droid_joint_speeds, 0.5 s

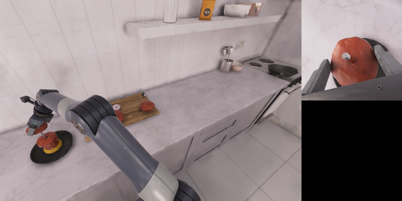R joints -30 57 40 31 54 128, 646 445 197, 21 60 -77, 94 -34 -1, 79. Torso joints 579. Base. Camera 18 116 701, 69 -36 -63, -46 -89 0

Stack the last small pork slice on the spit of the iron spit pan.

[0.00, 0.13, 0.15, 0.13, -0.24, -0.20, 0.29, 0.000, 0.000, 0.000, 0.000]
